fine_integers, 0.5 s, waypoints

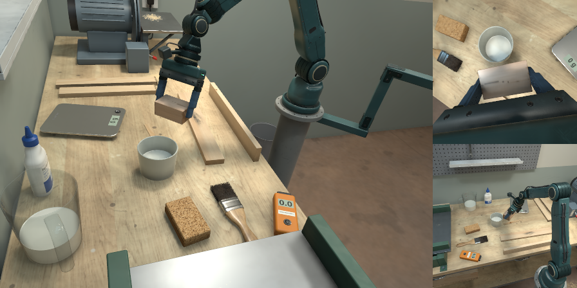R 419 -275 144, 41 1 -91, 1 -100 0, 87. Camera 1043 102 554, -76 -29 -58, -44 89 12
41942,-27539,14361,-30670,-141,-6492,8736

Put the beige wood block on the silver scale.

45032,-46364,14200,-30632,9066,-6490,7739
